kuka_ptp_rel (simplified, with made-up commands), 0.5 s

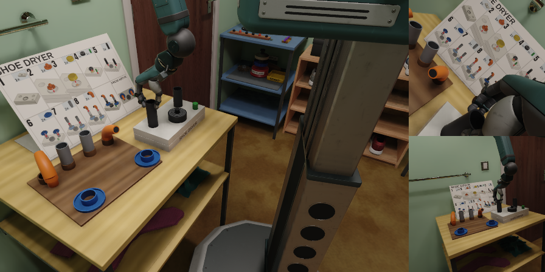R joints 16 75 123 -55 -1, 422 -89 134, -1 -1 -100, 97 -26 -1, 25, tips 14 26 124, 24 65 125, 7 67 125. Torso joints 935. Base. Camera 104 637 577, 15 -79 -59, -98 -20 2

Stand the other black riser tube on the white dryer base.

PTP_REL {A1 0.06, A2 4.11, A3 -3.24, A4 -1.23, A5 -0.03}
GRIP(10.2)
